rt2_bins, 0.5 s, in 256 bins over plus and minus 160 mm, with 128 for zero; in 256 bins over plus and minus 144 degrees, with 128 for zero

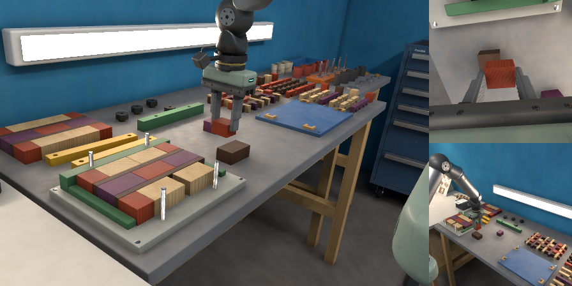R 531 47 85, 1 0 -100, 100 -3 1, 42. Base. Camera 100 683 351, 54 -75 -38, -79 -60 7

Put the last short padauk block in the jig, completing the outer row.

0 79 203 127 128 128 129 180 128 128 128
